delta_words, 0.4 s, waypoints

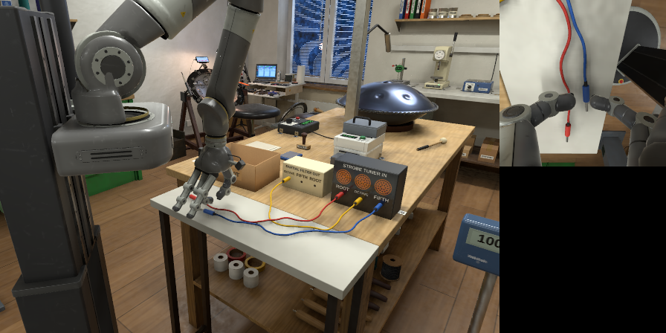R -106 471 930, -5 100 0, -62 -3 -78, 20, tips 0 -23 158, 30 125 157, 0 21 160, -30 123 159. Base. Camera 522, 0 36 93, 100 0 0

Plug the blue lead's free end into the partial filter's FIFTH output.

R left 10 down 15 near 6 ccw 4 tipright 3t500500500i500500500m500499500r500502498 B500500500
